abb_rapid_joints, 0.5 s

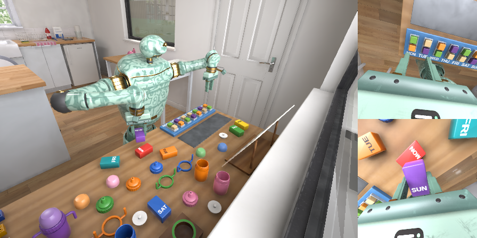R joints 129 76 -104 135 -118 112 -129, 397 -310 893, 1 -1 -100, -49 -87 1, 44. L joints 123 63 -82 124 158 -133 110, 428 272 983, 1 0 -100, -3 -100 0, 39. Torso joints 179. Base. Camera 991 -730 1411, -54 66 -51, 76 65 4
T_ROB_R: MoveAbsJ [129.2,75.8,-104.4,134.7,-118.2,112.3,-128.8], vmax, fine, tool0;
T_ROB_R: g_MoveTo 44.1;
T_ROB_L: MoveAbsJ [123.2,63.1,-81.7,123.6,158.0,-132.5,110.3], vmax, fine, tool0;
T_ROB_L: g_MoveTo 38.9;
Set_torso [179.1];
Set_base [0.0,0.0,0.0];

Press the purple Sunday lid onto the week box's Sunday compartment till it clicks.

T_ROB_R: MoveAbsJ [124.1,50.3,-99.1,133.1,-111.4,103.6,-117.7], vmax, fine, tool0;
T_ROB_R: g_MoveTo 33.8;
T_ROB_L: MoveAbsJ [123.4,63.1,-81.6,123.6,158.2,-132.6,110.4], vmax, fine, tool0;
Set_torso [178.2];
Set_base [-0.2,0.0,0.0];
